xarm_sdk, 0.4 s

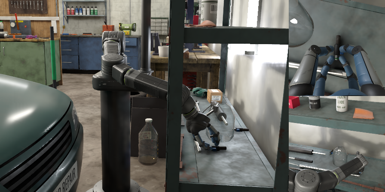R 489 496 630, -13 56 -82, 82 -40 -41, 26, tips 0 -22 147, 21 0 147, 0 21 146, -21 1 146. Camera 1774 351 1110, -97 -10 -22, -11 99 1
arm.set_servo_cartesian([488.7, 496.4, 630.3, -153.5, -24.1, 52.5])
arm.set_gripper_position(148)
arm.move_thumb(0.0, -21.6, 146.9)
arm.move_index(20.7, 0.0, 146.7)
arm.move_middle(-0.4, 20.5, 146.4)
arm.move_ring(-21.3, 0.6, 146.3)

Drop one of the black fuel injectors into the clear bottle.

arm.set_servo_cartesian([488.8, 496.5, 641.8, -153.9, -23.8, 52.9])
arm.set_gripper_position(277)
arm.move_thumb(0.0, -32.0, 146.9)
arm.move_index(31.9, 0.0, 146.8)
arm.move_middle(0.4, 32.5, 146.2)
arm.move_ring(-33.3, 0.6, 146.3)
